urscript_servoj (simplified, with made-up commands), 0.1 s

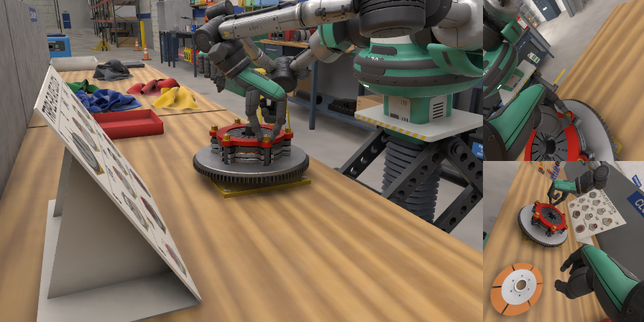R joints 26 50 8 119 85 -99 -28, 423 -273 165, 0 0 -100, 49 87 0, 10, tips 15 29 125, 15 64 126, 6 44 75, -10 40 66, -22 39 59. L joints 108 17 -105 77 122 -111 -146, 449 81 118, 0 -1 -100, 91 -42 0, 1, tips 15 -35 124, 16 -58 125, 6 -44 72, -10 -40 64, -21 -39 57. Torso joints 228. Base. Camera 796 820 342, -35 -88 -32, -93 37 -1
right: servoj([0.4579, 0.8762, 0.1316, 2.0763, 1.4921, -1.7225, -0.4853])
right: rq_move(230)
right: set_thumb([0.015, 0.029, 0.125])
right: set_index([0.015, 0.064, 0.126])
right: set_middle([0.006, 0.044, 0.075])
right: set_ring([-0.010, 0.040, 0.066])
right: set_little([-0.022, 0.039, 0.059])
left: servoj([1.8765, 0.3038, -1.8338, 1.3378, 2.1258, -1.9429, -2.5479])
left: rq_move(253)
left: set_thumb([0.015, -0.035, 0.124])
left: set_index([0.016, -0.058, 0.125])
left: set_middle([0.006, -0.044, 0.072])
left: set_ring([-0.010, -0.040, 0.064])
left: set_little([-0.021, -0.039, 0.057])
set_torso([0.228])
set_base([0.000, 0.000, 0.0000])

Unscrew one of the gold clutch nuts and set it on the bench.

right: set_thumb([0.015, 0.030, 0.125])
right: set_middle([0.006, 0.043, 0.075])
right: set_ring([-0.010, 0.040, 0.067])
right: set_little([-0.021, 0.039, 0.060])
left: servoj([1.8615, 0.3318, -1.8157, 1.3221, 2.1752, -1.9099, -2.4164])
left: rq_move(255)
left: set_thumb([0.017, -0.050, 0.119])
left: set_index([0.018, -0.045, 0.121])
left: set_middle([0.006, -0.044, 0.069])
left: set_ring([-0.010, -0.040, 0.061])
left: set_little([-0.020, -0.039, 0.055])
set_base([0.000, 0.000, 0.0001])
